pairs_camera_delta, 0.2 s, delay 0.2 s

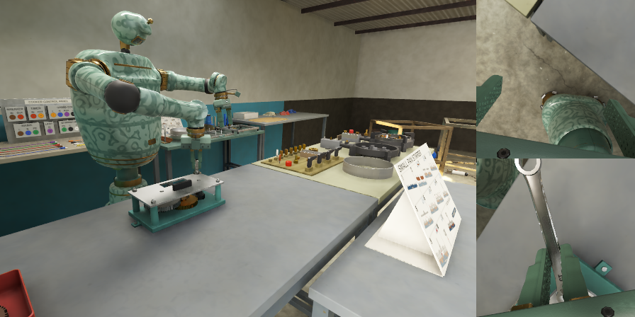R -164 28 1034, -3 95 30, 99 -1 13, 13. L -59 -177 1325, 18 96 20, -32 25 -91, 110. Base. Camera 399, 1 -96 -26

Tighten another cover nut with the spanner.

R: position x=+42 y=+3 z=-10 rotation rx=-0.6 ry=+40.1 rz=+10.2 grip=-12 | L: position x=+0 y=+0 z=+0 | base forward=+0 left=+0 turn_left=+0.0
